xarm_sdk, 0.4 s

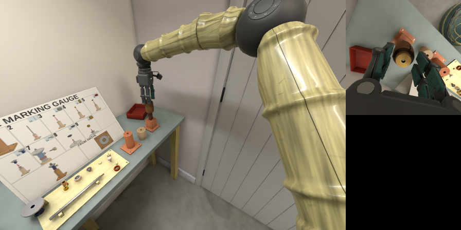R 775 196 214, 0 0 -100, -99 12 0, 50. Base. Camera 139 7 536, 83 6 -56, 8 -100 0
arm.set_servo_cartesian([774.9, 195.9, 214.0, -179.7, -0.1, -97.1])
arm.set_gripper_position(381)
base.move(0.0, 0.0, 0.0)

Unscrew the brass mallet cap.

arm.set_servo_cartesian([774.2, 196.9, 212.8, -179.7, 0.0, -96.6])
arm.set_gripper_position(0)
base.move(-0.3, 0.0, 0.0)
